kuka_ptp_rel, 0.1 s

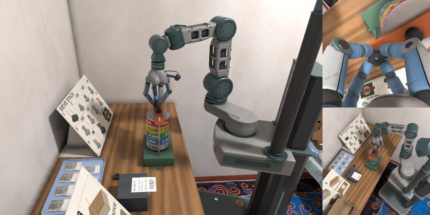R joints 42 -69 -3 112 0 72 -2, 455 24 1054, 0 0 -100, 88 48 0, 23, tips 0 -21 156, 21 0 156, 0 21 157, -21 0 156. Torso joints 591. Base. Camera 264 956 1529, 16 -87 -47, -98 -19 2

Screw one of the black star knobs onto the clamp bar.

PTP_REL {A1 0.01, A2 -0.01, A3 -0.03, A4 -0.06, A5 0.00, A6 0.11, A7 11.87}
GRIP(8.3)
